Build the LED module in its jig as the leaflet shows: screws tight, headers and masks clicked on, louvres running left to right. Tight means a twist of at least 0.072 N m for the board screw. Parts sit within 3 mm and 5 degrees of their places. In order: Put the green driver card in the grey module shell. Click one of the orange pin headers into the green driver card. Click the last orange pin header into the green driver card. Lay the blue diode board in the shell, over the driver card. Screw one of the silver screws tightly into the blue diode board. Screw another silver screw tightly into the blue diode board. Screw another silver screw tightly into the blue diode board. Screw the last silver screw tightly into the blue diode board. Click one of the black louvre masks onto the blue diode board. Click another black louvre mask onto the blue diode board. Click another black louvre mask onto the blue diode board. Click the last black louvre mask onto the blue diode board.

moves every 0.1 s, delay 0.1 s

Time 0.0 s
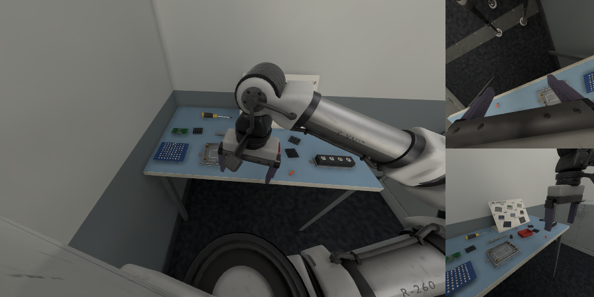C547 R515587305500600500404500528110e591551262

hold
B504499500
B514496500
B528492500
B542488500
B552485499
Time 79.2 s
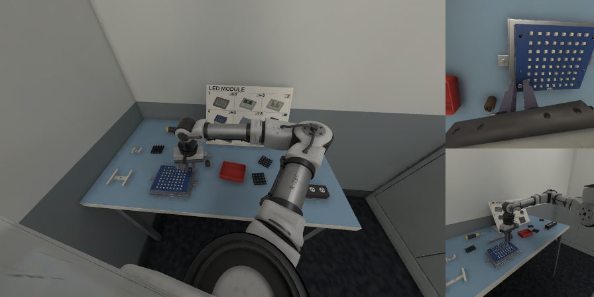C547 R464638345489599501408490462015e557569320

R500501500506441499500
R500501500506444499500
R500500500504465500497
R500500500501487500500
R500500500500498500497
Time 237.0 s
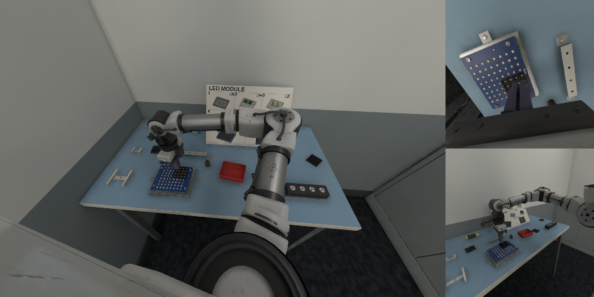C547 R448631348500600500529500596003e534564331

R464499539500537500500
R462500540501539500500
R462501541501538500500
R463502540501537500500
R464503538501536500500
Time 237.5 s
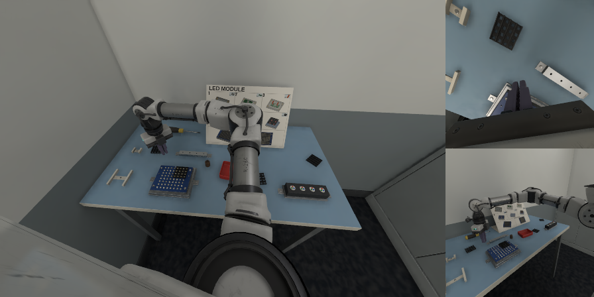C547 R428631369501600499583500555003e508566335

R469507532501532501500
R475513526501527500500
R484518518501521500500
R491520510501516500500
R497517505501509500500
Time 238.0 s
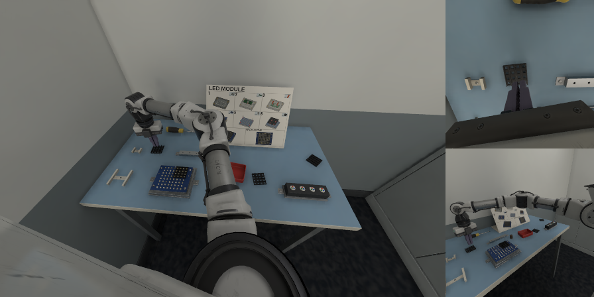C547 R415637382500600499600500508003e490572334

R499511501501504500500
R500506500
hold
hold
hold
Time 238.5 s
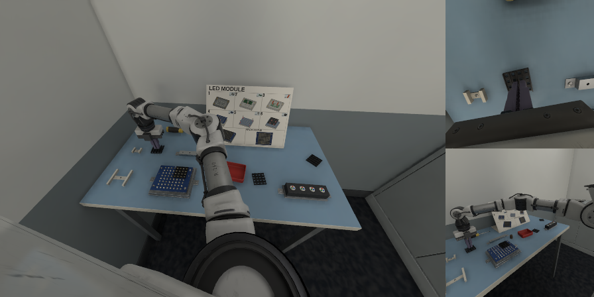C547 R414641383500600500600500501003e489573334

R499503500
R498506500
R498508500
R499507500
R500504500
R500502500
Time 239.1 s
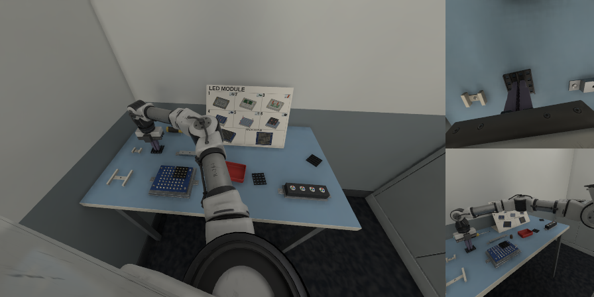C547 R413644383500600500600500502003e489575334

R500501500500500500495
hold
hold
hold
hold
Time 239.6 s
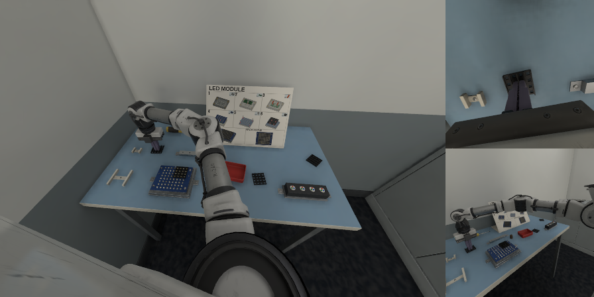C547 R413644383500600500600500501001e488575334

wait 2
R500496500500498500500
R500490499500495500500
R502480497500488500500
R505473492500480500500
R511472483500472500500
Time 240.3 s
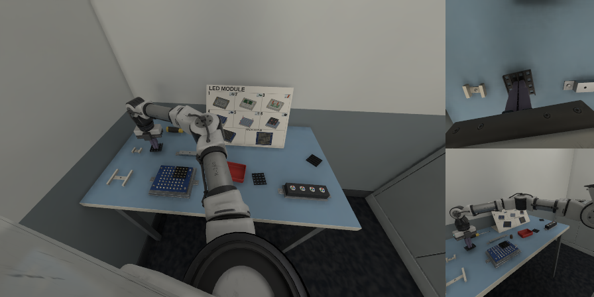C547 R414637381500600501598500519001e491571335

R517476473499467500500
R524486463499463500500
R528494456499460500500
R530499453499458500500
R529500453499458500500
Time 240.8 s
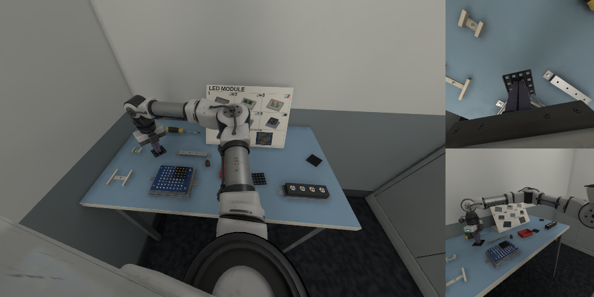C547 R427630361500600500563500578001e513564335

R527501457499461500500
R524502462499466500500
R519504470499474500500
R513506478499481500500
R507508489499489500500
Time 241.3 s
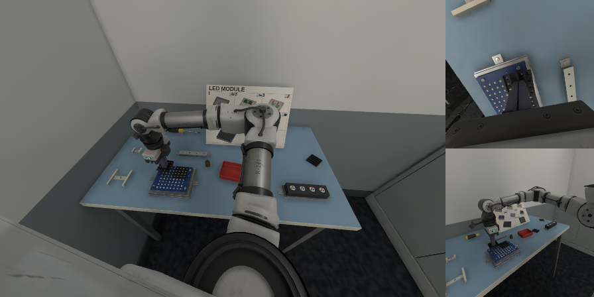C547 R439631343500600500511500599001e528564332

R502508496500495500500
R500506499
hold
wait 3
R501501501
R501503501e499506501
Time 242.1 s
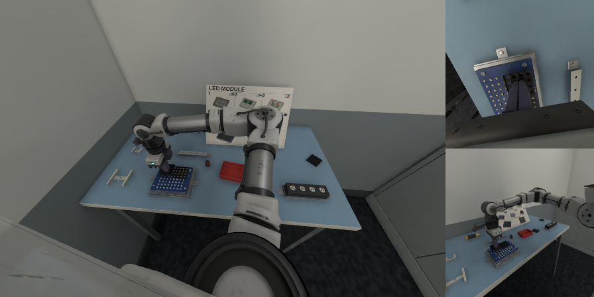C547 R440634342500600500507500600001e529565332

R500505500500500499500
R500505500
R501505500
R501504500
R501503500
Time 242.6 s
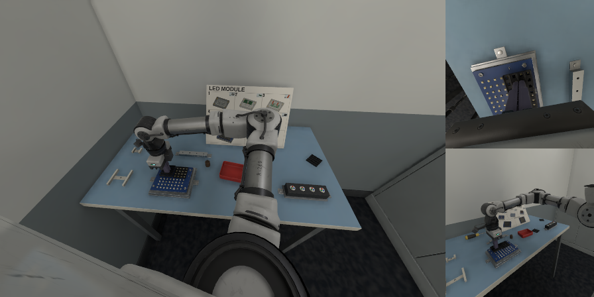C547 R440637342501600500507500600001e529567333

R500503500
R500503500
R500503500
R500500500
hold
hold
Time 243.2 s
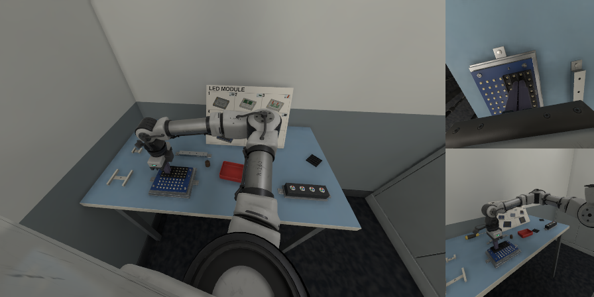C547 R440637342500600500507500600001e529568333

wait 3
R500504500
R500507500
R500509500
R501512500
R501515500
R501517500
